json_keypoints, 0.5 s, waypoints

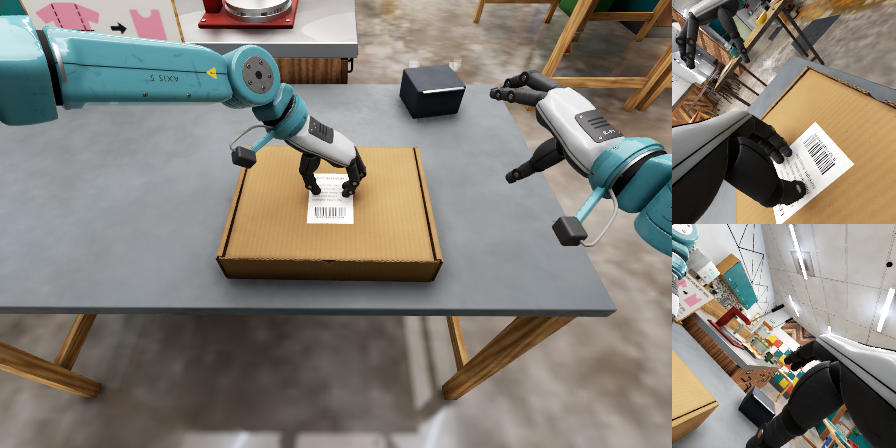R 552 -238 201, 67 21 -71, 68 22 70, 96, tips 15 -12 123, 21 106 124, 4 106 125. L 566 9 79, 8 0 -100, 0 100 0, 35, tips 15 -22 124, 21 -72 125, 4 -72 125. Base. Head 0 52. Camera 171 0 487, 62 0 -79, 0 -100 0
{"right": {"points": [471.3, -263.1, 286.6, 512.6, -250.5, 160.5, 591.0, -225.1, 242.1], "thumb": [15.3, -11.9, 123.0], "index": [21.0, 105.8, 124.1], "middle": [4.3, 105.9, 125.4]}, "left": {"points": [556.2, 9.0, 199.0, 566.2, 36.2, 79.3, 566.5, -19.2, 79.5], "thumb": [14.9, -21.5, 124.5], "index": [21.1, -71.5, 125.5], "middle": [4.3, -72.2, 125.4]}, "base": [0.0, 0.0, 0.000], "head": [0.001, 0.908]}

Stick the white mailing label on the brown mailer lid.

{"right": {"points": [471.7, -263.1, 285.8, 512.9, -250.4, 159.7, 591.4, -225.0, 241.2], "thumb": [15.2, -12.3, 123.5], "index": [20.9, 105.9, 124.5], "middle": [4.4, 106.2, 125.4]}, "left": {"points": [559.1, 9.2, 201.8, 569.3, 36.8, 82.2, 569.6, -18.7, 82.2], "thumb": [14.9, -22.3, 124.5], "index": [21.0, -71.7, 125.6], "middle": [4.3, -72.1, 125.4]}}
